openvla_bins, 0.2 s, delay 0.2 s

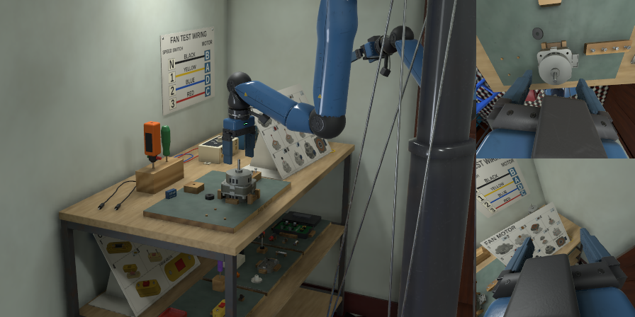R 423 -347 2232, -43 17 89, 88 -13 46, 94. L 2 -7 1962, -1 96 29, 66 -22 72, 90. Base. Camera 713, 0 -96 -29

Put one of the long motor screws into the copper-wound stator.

128 128 128 128 128 128 255 132 121 145 127 156 137 140 128 128 128
